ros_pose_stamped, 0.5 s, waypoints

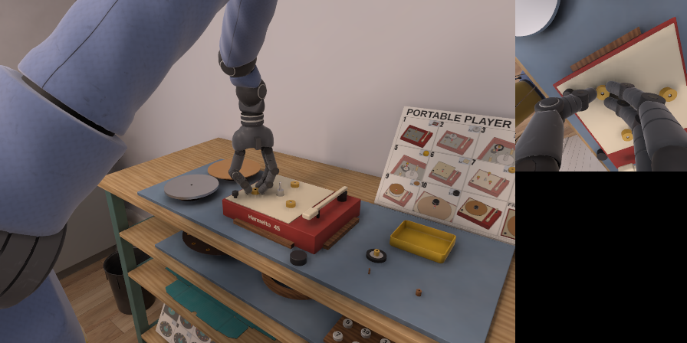R 697 -61 89, -1 0 -100, 85 -53 -1, 13, tips 0 -19 176, 15 17 177, -15 16 177. Base. Camera 29 -657 506, 69 61 -39, 65 -76 -3
pose: {position: {x: 0.6968, y: -0.0609, z: 0.0885}, orientation: {x: -0.874, y: -0.486, z: 0.004, w: 0.001}}
gripper: {position: 0.0127}
thumb: {thumb_x: 0.0000, thumb_y: -0.0186, thumb_z: 0.1758}
index: {index_x: 0.0152, index_y: 0.0171, index_z: 0.1773}
middle: {middle_x: -0.0152, middle_y: 0.0161, middle_z: 0.1774}
base: {forward: 0.0000, left: 0.0000, turn_left: 0.000}

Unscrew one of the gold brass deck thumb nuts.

pose: {position: {x: 0.6984, y: -0.0605, z: 0.0886}, orientation: {x: -0.976, y: -0.217, z: 0.002, w: 0.001}}
gripper: {position: 0.0186}
thumb: {thumb_x: 0.0000, thumb_y: -0.0221, thumb_z: 0.1760}
index: {index_x: 0.0152, index_y: 0.0205, index_z: 0.1773}
middle: {middle_x: -0.0152, middle_y: 0.0203, middle_z: 0.1775}
